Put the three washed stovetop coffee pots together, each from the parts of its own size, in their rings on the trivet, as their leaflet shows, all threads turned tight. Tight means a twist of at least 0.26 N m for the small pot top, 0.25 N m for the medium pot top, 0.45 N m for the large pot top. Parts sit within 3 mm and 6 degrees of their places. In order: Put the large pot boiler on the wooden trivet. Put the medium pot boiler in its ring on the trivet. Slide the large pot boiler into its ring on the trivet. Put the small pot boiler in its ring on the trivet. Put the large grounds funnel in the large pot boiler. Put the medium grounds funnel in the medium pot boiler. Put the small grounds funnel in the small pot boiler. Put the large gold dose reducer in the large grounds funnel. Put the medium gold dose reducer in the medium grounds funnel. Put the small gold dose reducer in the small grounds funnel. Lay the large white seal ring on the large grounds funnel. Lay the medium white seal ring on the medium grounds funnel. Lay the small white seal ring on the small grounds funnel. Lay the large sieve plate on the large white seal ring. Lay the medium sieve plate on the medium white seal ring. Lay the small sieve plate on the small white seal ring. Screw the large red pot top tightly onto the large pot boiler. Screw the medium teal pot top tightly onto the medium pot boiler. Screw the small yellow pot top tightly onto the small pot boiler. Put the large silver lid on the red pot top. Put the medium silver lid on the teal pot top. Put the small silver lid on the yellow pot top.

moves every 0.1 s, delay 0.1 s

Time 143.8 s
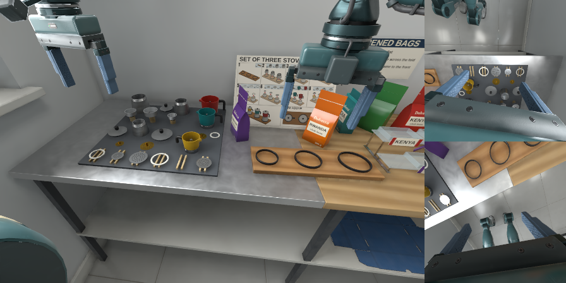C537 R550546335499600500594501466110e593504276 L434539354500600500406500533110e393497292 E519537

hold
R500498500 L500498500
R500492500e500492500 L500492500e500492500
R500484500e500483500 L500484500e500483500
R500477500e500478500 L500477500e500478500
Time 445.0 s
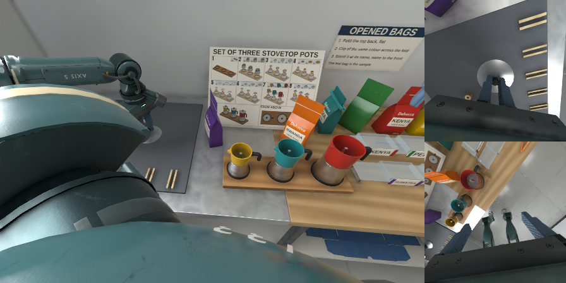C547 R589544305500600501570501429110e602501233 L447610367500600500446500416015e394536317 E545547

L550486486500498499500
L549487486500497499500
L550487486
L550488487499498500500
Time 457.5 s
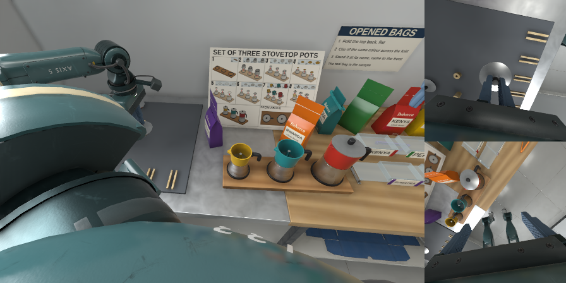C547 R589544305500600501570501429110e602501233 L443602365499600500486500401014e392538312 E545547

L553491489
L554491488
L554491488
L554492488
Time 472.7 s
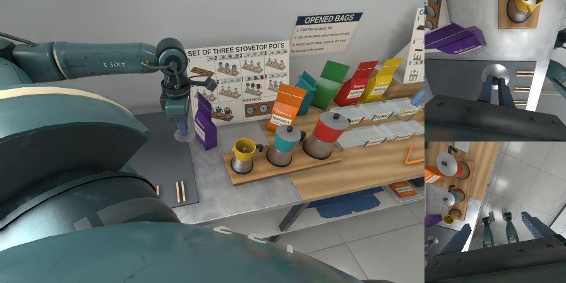C547 R589544305500600501570501429110e602501233 L482598354500600500500500400014e410539337 E545547

L552493489e544506534
L553494490e547504531
L552496492e551502527
L551498493
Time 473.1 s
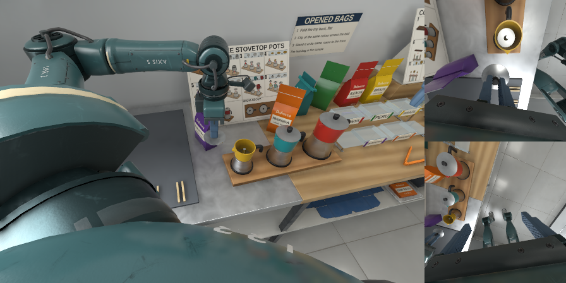C547 R589544305500600501570501429110e602501233 L502596350500600500500500400014e424541348 E545547

L545500495
L538503496
L525507498
L514510499
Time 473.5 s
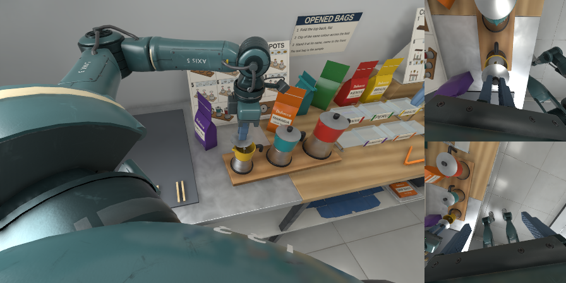C547 R589543305500600501570501429110e602501233 L520596348499600500500500400014e444542355 E545547

L505507500
hold
hold
L500500500499500500500
hold
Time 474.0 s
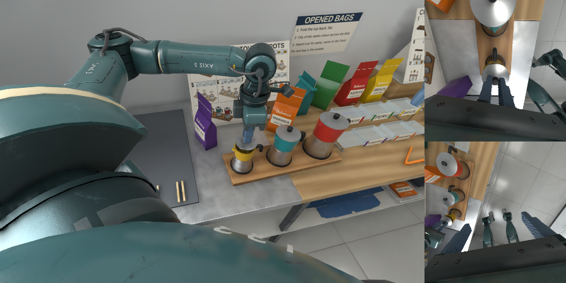C547 R589544305500600501570501429110e602501233 L522599348500600500500500400014e448544356 E545547

L500501500
L500503501
L499505501
L499505501
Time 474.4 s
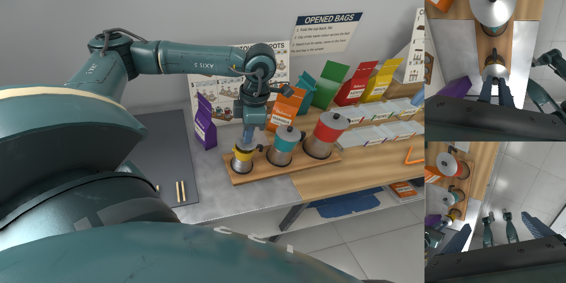C547 R589544305500600501570501429110e602501233 L522600349500600499500499400014e448544356 E545547

L500505501
L500505501
L500505500
L500504500
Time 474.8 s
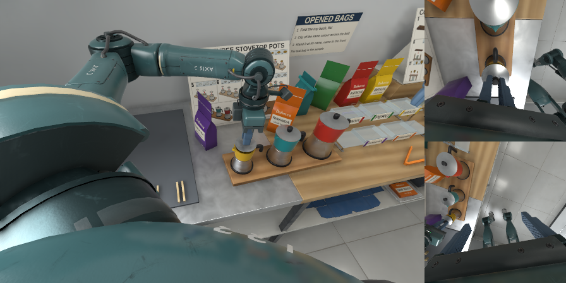C547 R589544305500600501570501429110e602501233 L522602349500600499500499400014e448545356 E545547

L500504500
L500504500
L500504500500500500510
hold
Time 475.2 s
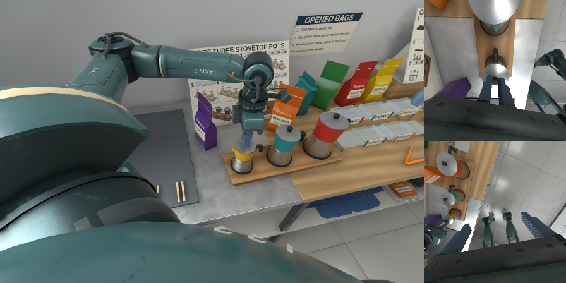C547 R589544305500600501570501429110e602501233 L522603349500600499500499400014e448545356 E545547

hold
hold
hold
hold
L500492500
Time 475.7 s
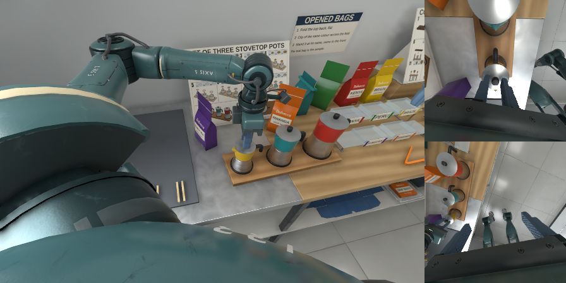C547 R589544305500600501570501429110e602501233 L522604349500600500500500400024e448545356 E545547

L500482500
L499471498
L497463497
L495457494
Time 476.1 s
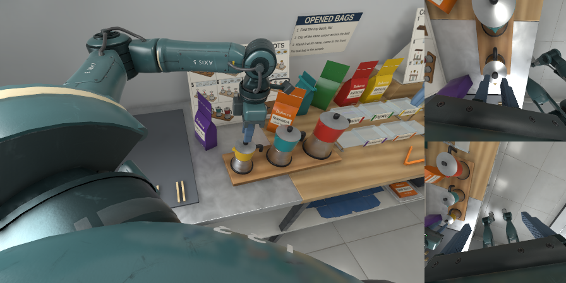C547 R589544305500600501570501429110e602501233 L522595348500600500500500400024e447543356 E545547

L494455492500500500535
L493462492
L493470493
L495480494
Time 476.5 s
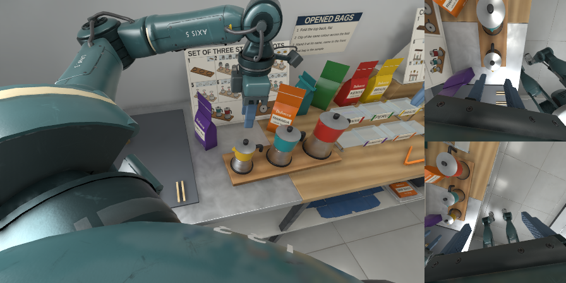C547 R589544305500600501570501429110e602501233 L519576345500600500500500400049e446537356 E545547

L496488495
L498495497
hold
hold
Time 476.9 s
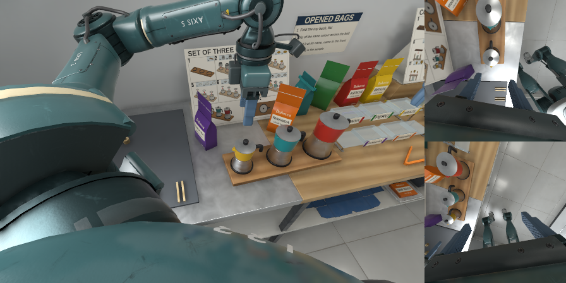C547 R589544305500600501570501429110e602501233 L518573344500600500500500400059e446536356 E545547

hold
hold
hold
hold
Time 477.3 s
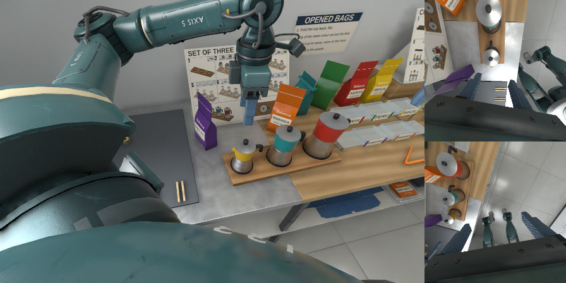C547 R589544305500600501570501429110e602501233 L518573344500600500500500400059e446536356 E545547

hold
hold
hold
hold
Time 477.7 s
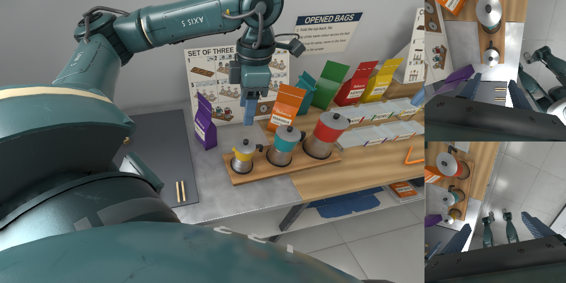C547 R589544305500600501570501429110e602501233 L518573344500600500500500400059e446536356 E545547

done
